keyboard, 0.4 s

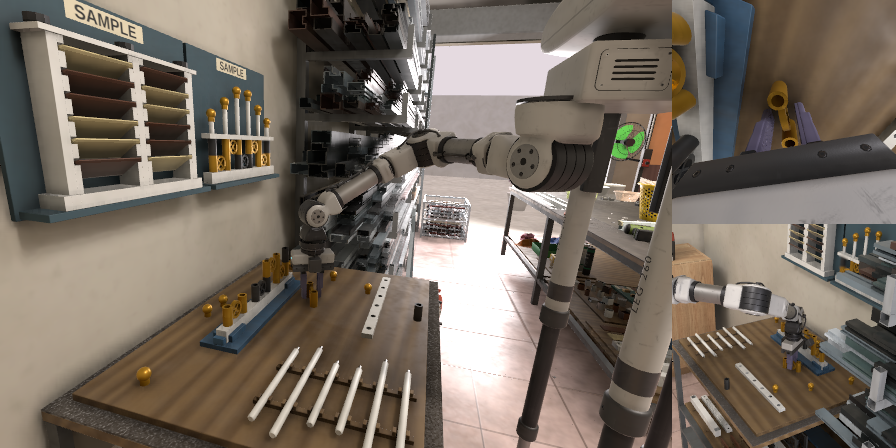R -52 408 860, 0 100 0, 97 0 26, 30. Base. Camera 447, 1 24 97, 100 -4 0

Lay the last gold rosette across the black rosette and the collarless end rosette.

> r1 x30
